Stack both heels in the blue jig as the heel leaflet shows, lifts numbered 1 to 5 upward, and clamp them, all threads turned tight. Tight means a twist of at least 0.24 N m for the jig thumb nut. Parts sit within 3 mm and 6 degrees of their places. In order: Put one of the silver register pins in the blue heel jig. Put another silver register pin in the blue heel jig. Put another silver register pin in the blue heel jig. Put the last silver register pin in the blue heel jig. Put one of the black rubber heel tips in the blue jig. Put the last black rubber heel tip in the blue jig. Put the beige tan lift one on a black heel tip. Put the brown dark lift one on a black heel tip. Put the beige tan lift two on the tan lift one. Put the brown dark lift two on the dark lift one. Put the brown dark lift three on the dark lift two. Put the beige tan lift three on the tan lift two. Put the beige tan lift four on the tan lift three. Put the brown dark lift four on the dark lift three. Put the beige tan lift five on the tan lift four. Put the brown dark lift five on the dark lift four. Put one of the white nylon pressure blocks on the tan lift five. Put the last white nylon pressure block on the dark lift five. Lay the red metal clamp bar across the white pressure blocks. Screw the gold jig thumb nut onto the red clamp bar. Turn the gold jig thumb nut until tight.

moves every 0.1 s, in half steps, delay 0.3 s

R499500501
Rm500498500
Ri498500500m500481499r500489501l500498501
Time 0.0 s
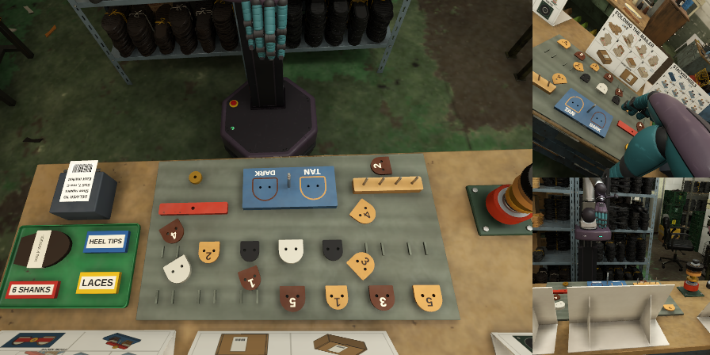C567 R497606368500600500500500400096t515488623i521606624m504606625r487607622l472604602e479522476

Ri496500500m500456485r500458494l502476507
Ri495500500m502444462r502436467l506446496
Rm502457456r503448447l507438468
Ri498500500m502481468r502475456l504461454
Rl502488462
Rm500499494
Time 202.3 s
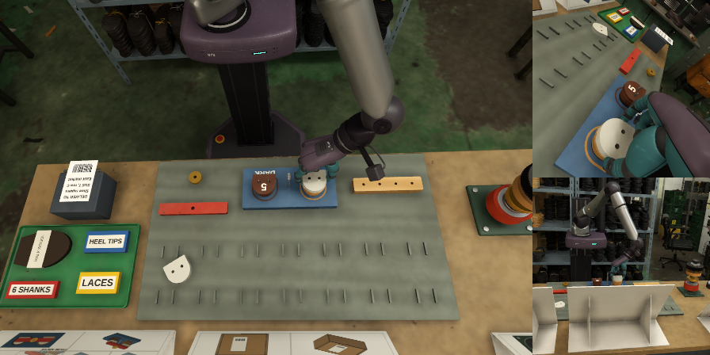C567 R517677322499600491400498492035t515513624i515579625m506545563r490543556l478541551e508554366

Rt499500500i500499500
Rt500498500i500502500
Rt500496500i500504500
Rt500494500i500507500m500499503r500499502l500499501
Rm500499507r500497503l501497503
Rt500498500i500503500m500498507r500498506l500498505
Rm500499507r500499504l500499503
R497490503t500501500m500500505l500500502
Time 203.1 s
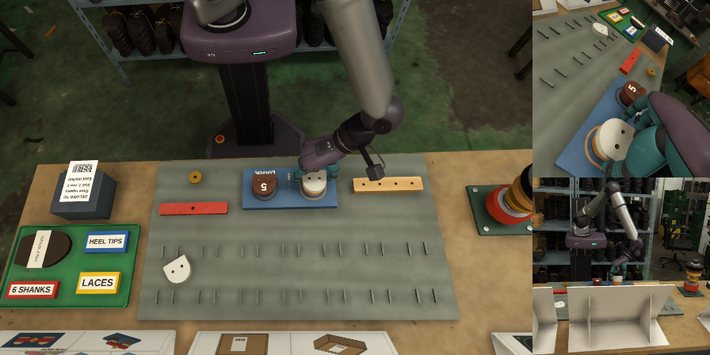C567 R517677322499600491400498492044t515506625i515587626m506544566r490541558l478540552e508554366

R497474503t500501500r500500502l500501503
R496446501500498500500
R493418499r500500502
R470422485500494500500r500500502l501500501
R433456462499488499500r500500502l501500501e456464513
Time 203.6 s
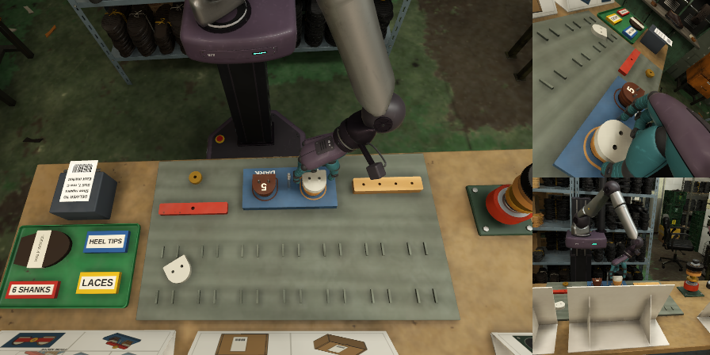C567 R517673322499600491400498491044t515506624i515587625m506544574r490540563l478540557e506551367

R402494443499482499500r500500502e459482496
R388516434499478499500l500499501e460492483
R385524434499478499500r500500501e462498476
R386524436497478497500
R386526436496478499500
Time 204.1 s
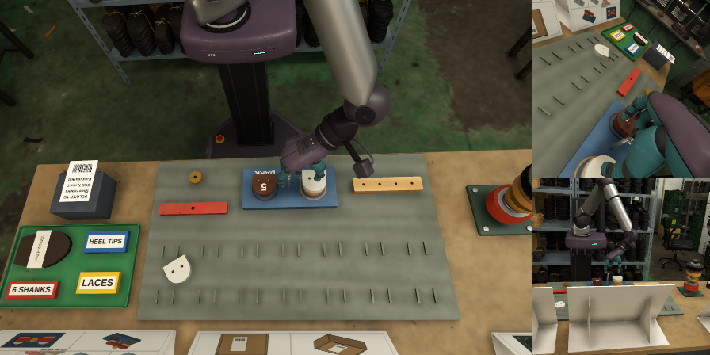C567 R502665313501600491402499481044t515506624i515587625m506544574r490540565l479540559e496544369

R386526436496478499500
R386526436497476500500
R385524434497476500500e464520462
R385526434496478499500e466524461
R386526433496478499500e463530458
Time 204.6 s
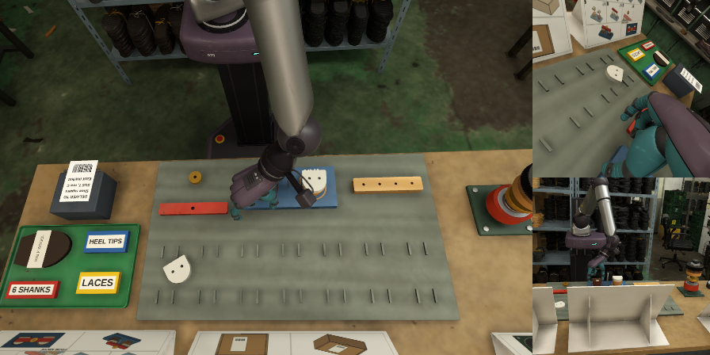C567 R477671298504599490407500464044t515506624i515587625m506544574r490540566l478539560e487546362

R386526433496478499500e459534456
R386526433496478499500
R388524434496478499500
R391524434494478500500
R408524445494482500500
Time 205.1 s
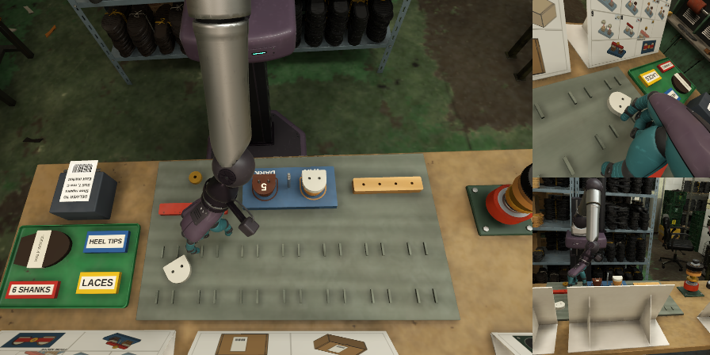C567 R451677282506599489414500448044t515506624i515587625m506544574r490540566l478539560e478552352

R436528462496488499500
R466524480
R486514492
hold
hold
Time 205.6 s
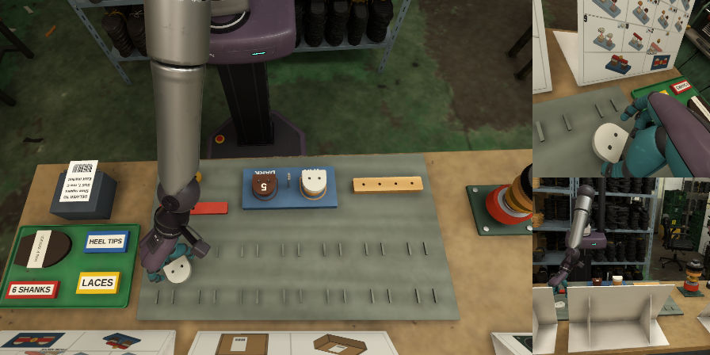C567 R433683271508599488422499438044t515506624i515587625m506544574r490540566l478539560e469561345

hold
R500512503500498503500e523516491
R500526503e534530486
R500534503e537538483
R500530503e530534484
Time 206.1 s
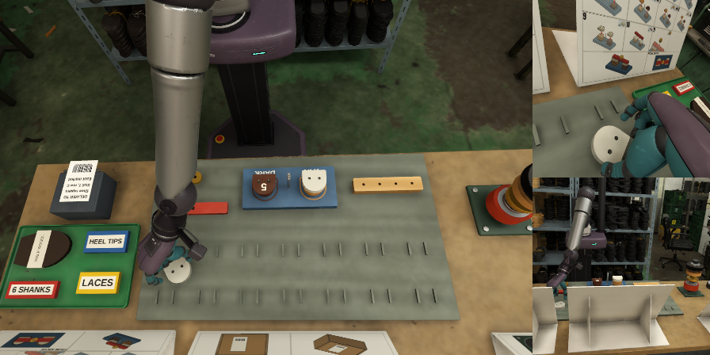C567 R433684271508599488422499438044t515506624i515587625m506544574r490540566l478539559e470562344

R499520504e521522490
Re510512496
Re501506499
Re499502499
Re499500499
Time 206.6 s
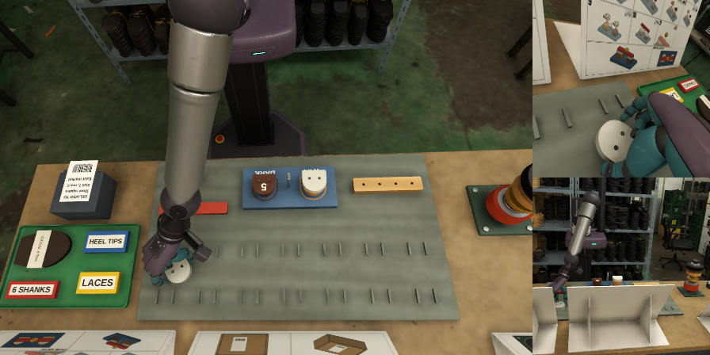C567 R433690271507599488422498437044t515506624i515587625m506544574r490540566l478539560e476569341

Re499502499
Re500502500
Re500502500
Re499500499
Re499500499
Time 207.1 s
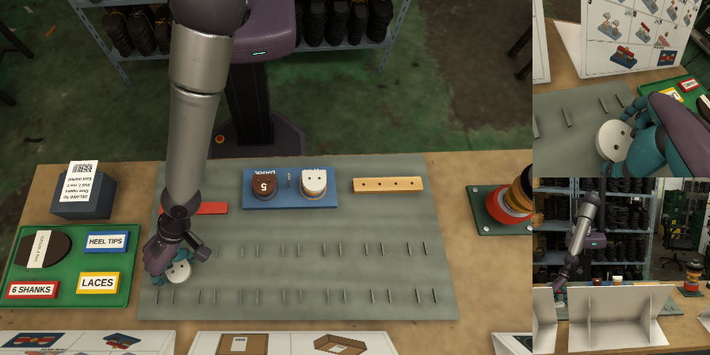C567 R433690271507599488422498437044t515506624i515587625m506544574r490540566l478539560e476569341

Re499502499
Re500502500
Re500502500
Re499500499
Re499500499
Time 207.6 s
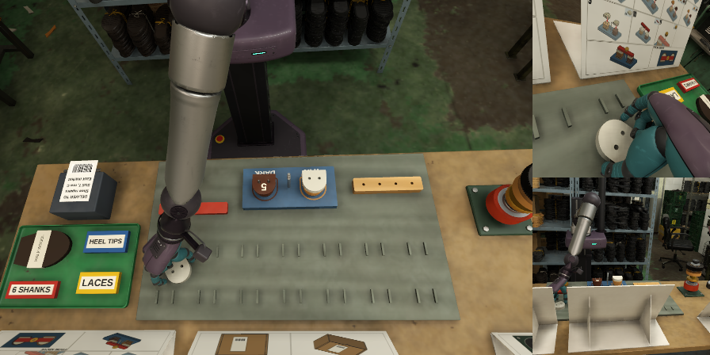C567 R433690271507599488422498437044t515506624i515587625m506544574r490540566l478539560e476569341

Re499502499
Re500502500
Re500502500
Re499502499
Re499500499
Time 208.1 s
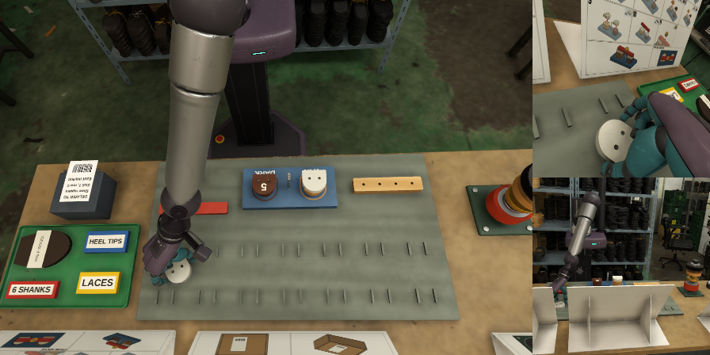C567 R433690271507599488422498437044t515506624i515587625m506544574r490540566l478539559e476569341

Re499500499
Re500502500
Re500502500
Re500502500
Re499500499
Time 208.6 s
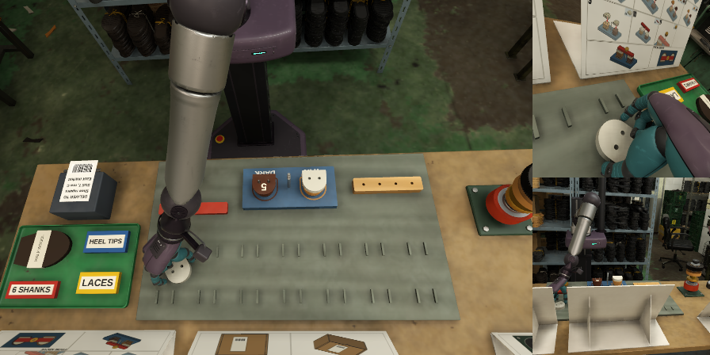C567 R433690271507599488422498437044t515506624i515587625m506544574r490540566l478539559e476569341

Re499500499
Rt500504500i500495500
hold
Rt500504500
Rt500504500i500495500
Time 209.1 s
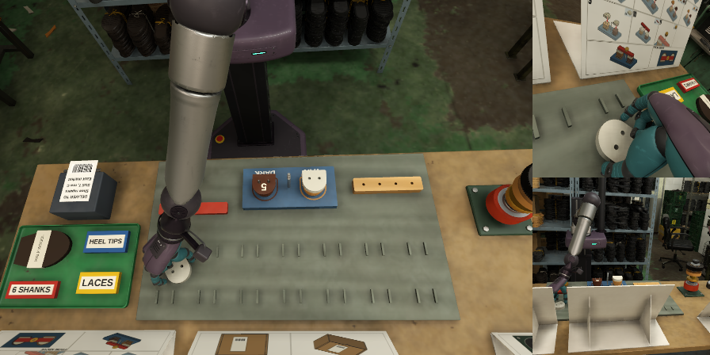C567 R433690271507599488422498437043t515507624i515586626m506544574r490540566l478539560e476569341

Rt500504500i500495500
Ri500495500
Rt500505500i500495500
Rt501515499i501486498m500500498r500501498l501501498
Rt501525496i502477495m500500497r500500497
Rt502527496i503475495m500500497l501501497
Rt502529495i503474494m500500497r500500497
Rm500500497r500500497l500500498
Rm500500497l500500498
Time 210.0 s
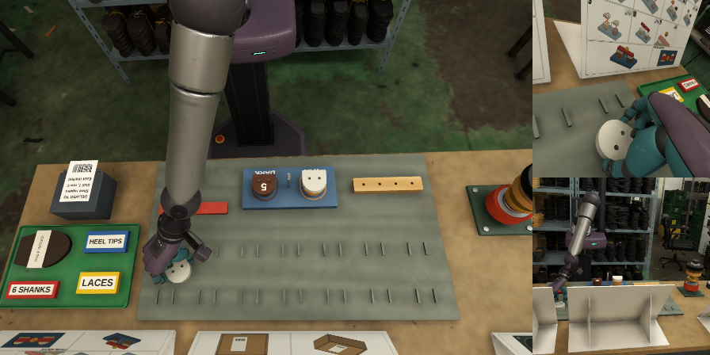C567 R433690271507599488422498437035t515511624i515578625m506544572r490540564l479540558e476569341

Rm500500497r500500497l500500498
hold
Rm500500497r500501497l500501498
R499498501
R499488501
R503474506500502500500m500501498r500501498l500501498
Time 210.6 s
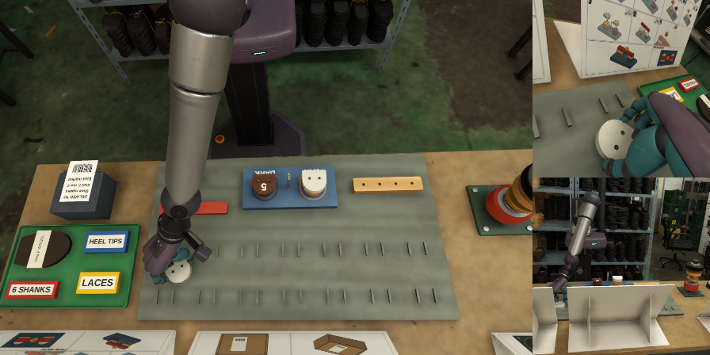C567 R433690271507599488422498437035t515511624i516578625m506544566r490540559l479540554e476569341

R519460527500506500500e495456525
R537452551500512500500e516446538
R560454573501518501500r499501499e540442548
R573460589501522501500
R580466598503524500500
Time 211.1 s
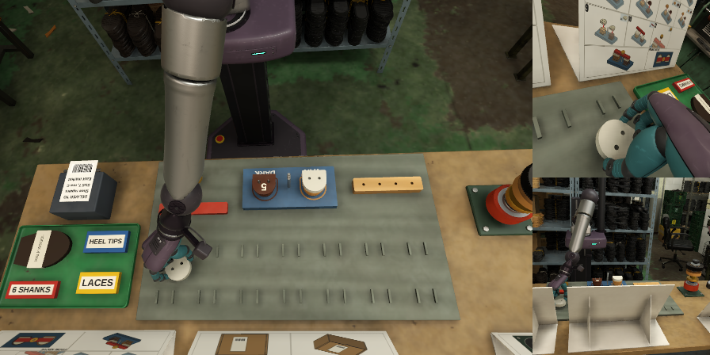C567 R436684275507599488420498440035t515511624i516578625m506545563r490542556l478542551e476562345

R580468601501526499500
R580468601501526499500
R580466601500526500500
R581466600500526500500
R581466600500524500500e524458563
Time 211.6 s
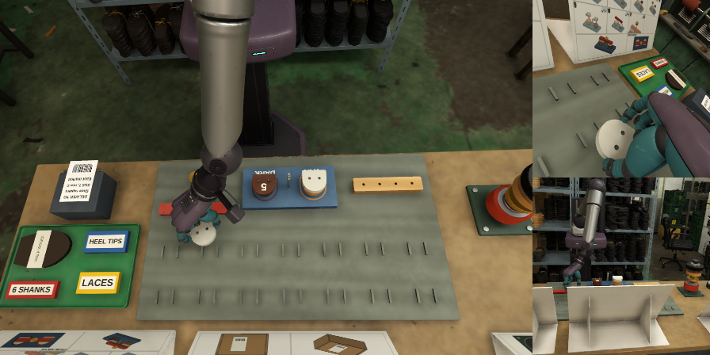C567 R453676295504599487410498456035t515511624i516578625m506545563r490542556l478542551e485549358

R580466601503524500500e522462561
R580466601503526500500e517466559
R578468597501526499500e512470556
R573470591501524499500
R558474575500518500500
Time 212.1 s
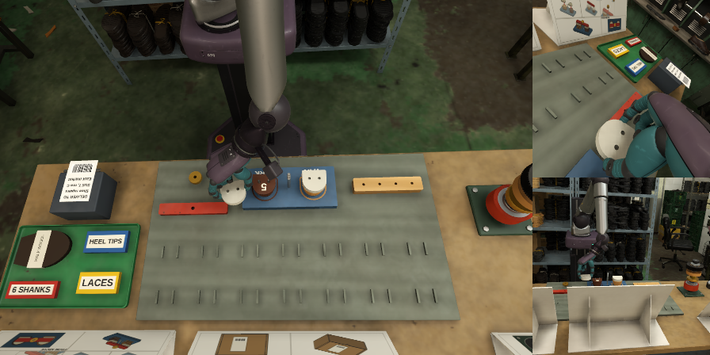C567 R472668318502599486403498474035t515511624i516578625m506545563r490542556l478542551e491539373

R540482553500514500500
R521490530
hold
R501498504
hold
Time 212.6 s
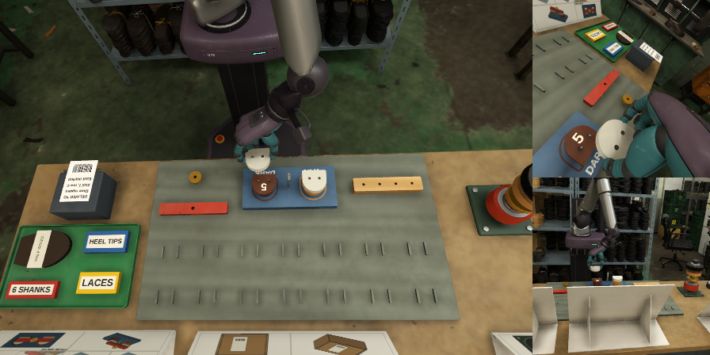C567 R484663332500599485401498488035t515511624i516578625m506545563r490542556l478542551e492535381

hold
R499508487
R500520472
R503536452
R505544443
R504546456
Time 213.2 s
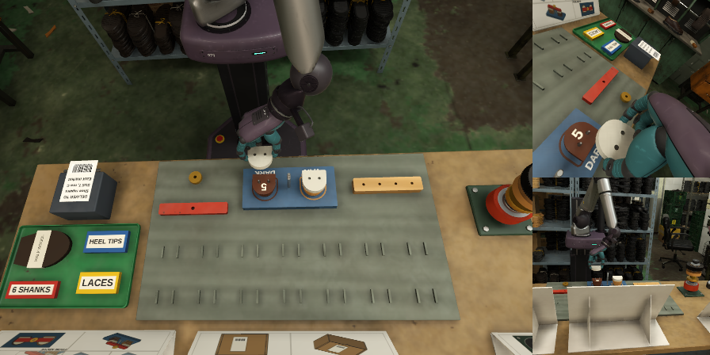C567 R485664331500599486401498488035t515511624i516578625m506545563r490542556l478542551e493536379

R501540476499502499500
R499532493
R497526500499502499500e520520486
R499516501500502500500
hold
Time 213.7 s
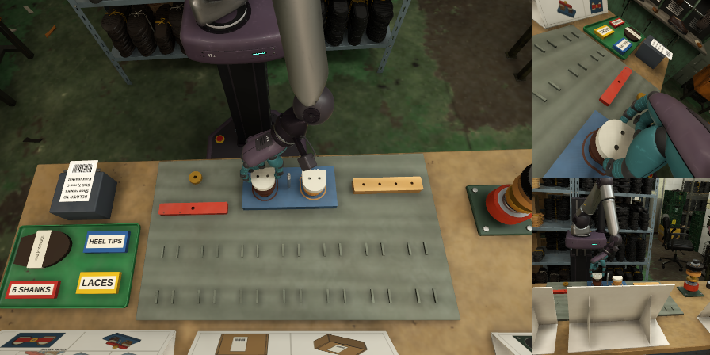C567 R486674322500599486401498489035t515511624i516578625m506545563r490542556l478542551e498544370

hold
Rt503528495r500501500
hold
Rt502521497i501480496
Rt500507500i500493500r500499500
Rt499499500i500501500
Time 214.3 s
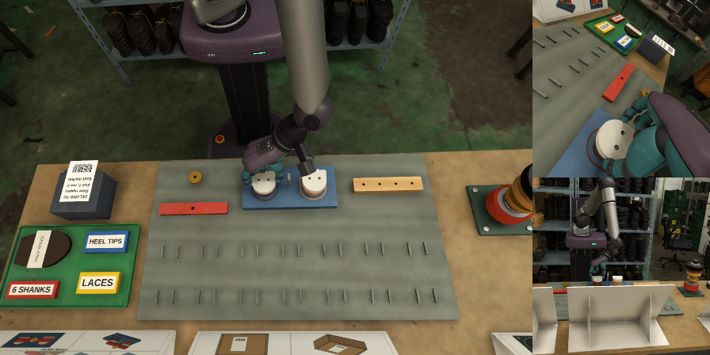C567 R486677322500599486401498490035t515512624i516578625m506545563r490543556l478542551e500546369

Rt500497500i501503500
Rt500495500i501505500
Ri500506500m500499505r500500503l501498502
Rt500498500m500498507r500499503l500499503
Rt500501500m500498508r500499507l501498506
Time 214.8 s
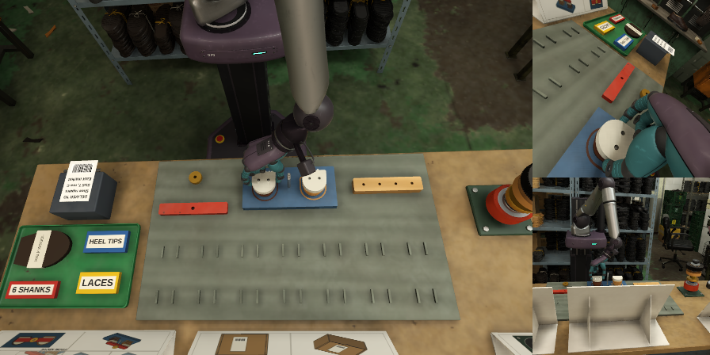C567 R486677322500599486401498490039t515509625i515581625m506545563r490542556l478542551e500546369

R497498503m500500506l500499504
R497486503m500501504
R499470501r500500502l500500502
R499444501r500500502
R499426501m500500501r500500502
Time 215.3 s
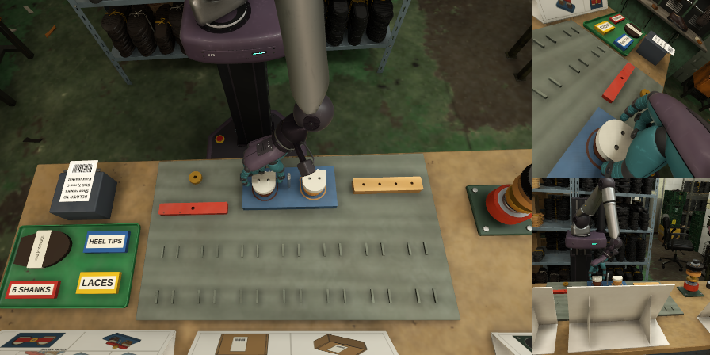C567 R486676322500599486401498490042t515507625i515586625m506543572r490541563l478539557e499546369

R497430503r500500502l501500501
R497448503i500499500
R499472501l500500501
hold
R499496501
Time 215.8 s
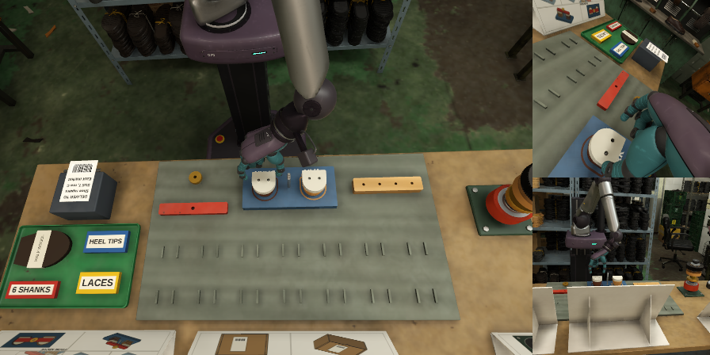C567 R486664322500599486401498490043t515507625i515586625m506544574r490541565l479539559e492538376

hold
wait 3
Rt500498500i500503500
Rt500492500i500510500
Rt500485500i500514500
Rt500483499i500514499
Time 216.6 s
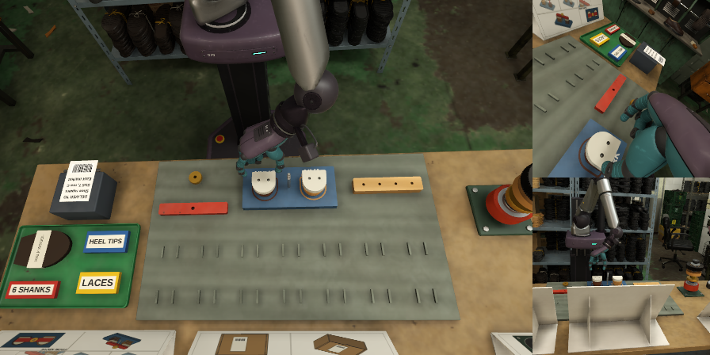C567 R486661322500599486401498490043t515507625i515586625m506544574r490541566l478539559e492537377

Rt500488498i500510498
hold
hold
Ri500503499
R496498501500498500500t500505501i500494500
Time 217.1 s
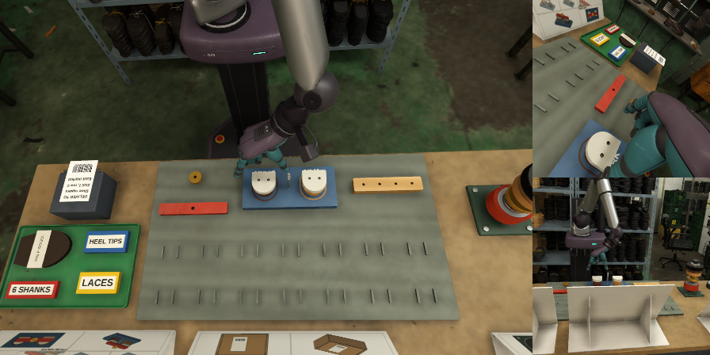C567 R486661322500599486401498490070t515489623i515603625m506544574r490541566l478539559e492537377

R489502500500492500500t500515501i500488501
R476506496501482501500t500515500i500487499
R455516489503464503500t500513496i500488491
R435526483504446504500t500510490i501487483e494500497
R424534481504434504500t501512484i501489485e499504493
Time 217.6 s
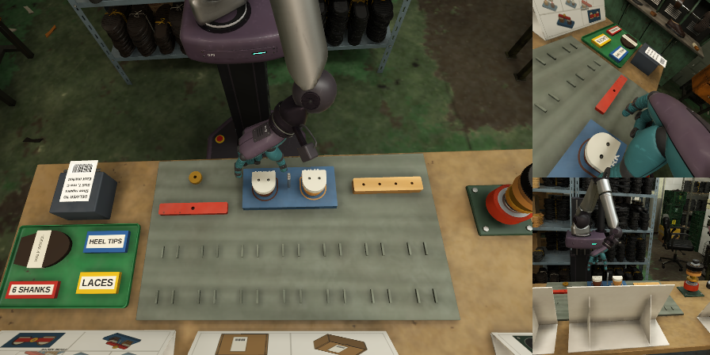C567 R484662321500599486401498485052t515500624i515592625m506544574r490541566l478539559e491537377

R421538481504430504500t501510486i501491491e507512487
R429534486504438501500t500508491i500497497e518516484
R441530492504448501500t500503497i500497499e508518477
R449526495504456501500t500503499i500499499e470510465
R449526495504456501500t500503499i500496499m500500499r500500499l501500500e416506451
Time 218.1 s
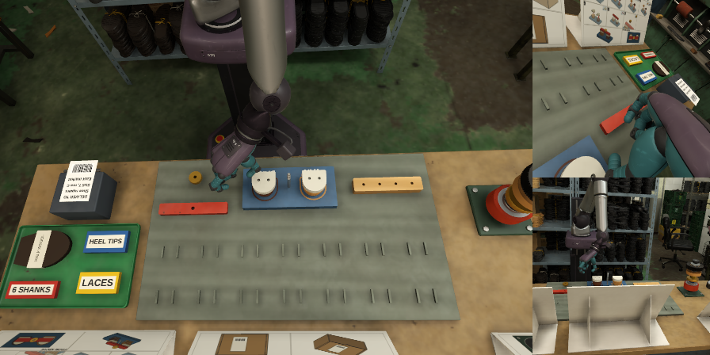C567 R469669317502599490419496442027t516517607i516575608m506544574r490541566l478539559e491538374

R446524489503454500500t500502500i500499500m499500500r500499500e381504447
R445526488501452499500t500503500i500497500m500500499e367508453
R443528486500448497500t501500500i500501500m500500501
R438530483500442497500i500501500
R431532482500438497500t500499500
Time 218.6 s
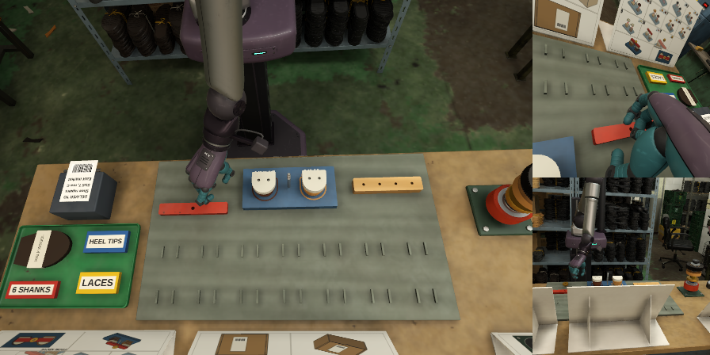C567 R457676315504600495444498417022t516520606i517572607m506544574r490540566l479539559e474540365

R426536481500434497500
R429538483500438497500
R446538486497454497500
R467534493497474497500
R487522496499488499500
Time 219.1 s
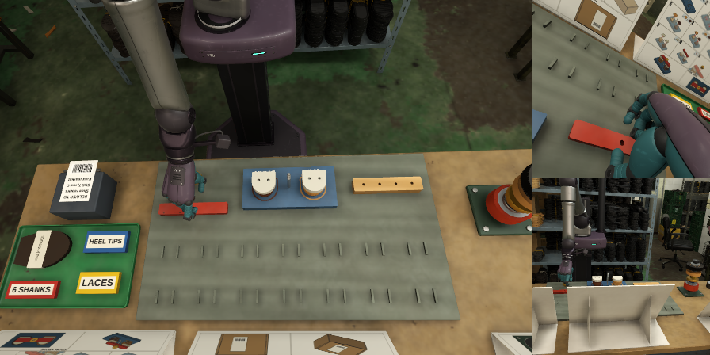C567 R442684311507600500488501401023t516520606i517573607m506544575r490540566l479539559e437548362

hold
R500500500
hold
hold
R500512503499500501500
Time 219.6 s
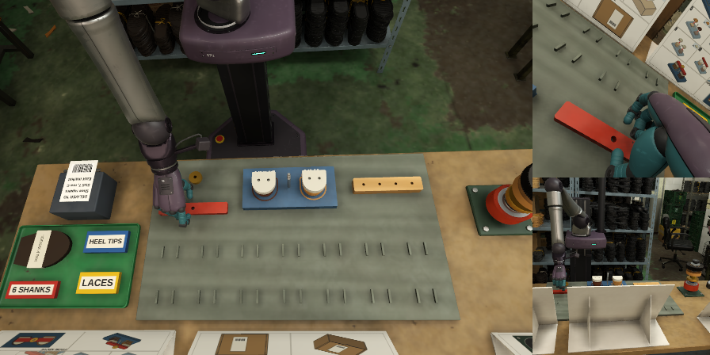C567 R438689310508600500500500400023t516520606i517573607m506544575r490540566l479539559e425553363

R501526504
R501534504
R501532504
R499520504
R500510503
hold
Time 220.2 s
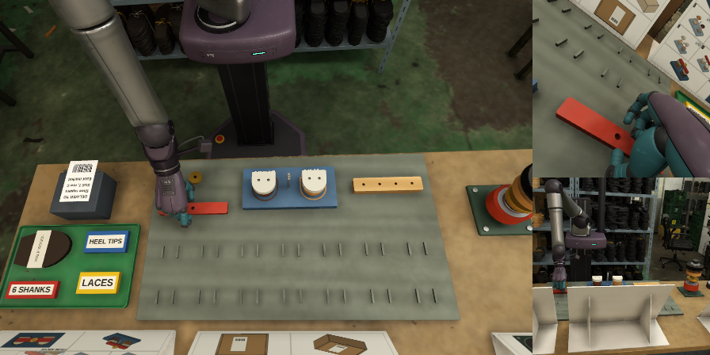C567 R438693310507600499500499400023t516520606i517573607m506544575r490540566l479539559e425557359

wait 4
R501498501
hold
hold
Rt501505500i501495500
hold
hold
